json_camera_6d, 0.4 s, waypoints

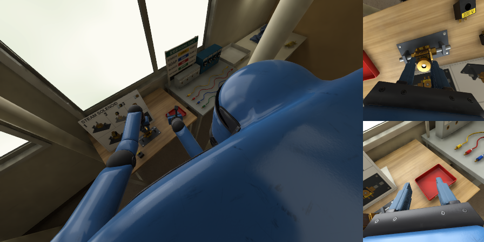R -64 -50 901, -21 -37 90, 97 -22 14, 58. L -263 59 883, 0 52 86, -95 26 -15, 37. Base. Camera 906, 0 -52 -85
{"right": {"position": [-0.064, -0.050, 0.901], "rotation": [-0.147, -0.901, -0.408, 0.966, -0.219, 0.137], "gripper": 0.058}, "left": {"position": [-0.263, 0.059, 0.883], "rotation": [0.298, 0.817, -0.494, -0.954, 0.257, -0.152], "gripper": 0.037}, "base": [0.000, 0.000, 0.000]}

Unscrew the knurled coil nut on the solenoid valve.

{"right": {"position": [-0.064, -0.050, 0.901], "rotation": [-0.147, -0.901, -0.409, 0.966, -0.219, 0.137], "gripper": 0.058}, "left": {"position": [-0.263, 0.060, 0.882], "rotation": [-0.540, 0.721, -0.435, -0.842, -0.463, 0.278], "gripper": 0.037}, "base": [0.000, 0.000, 0.000]}
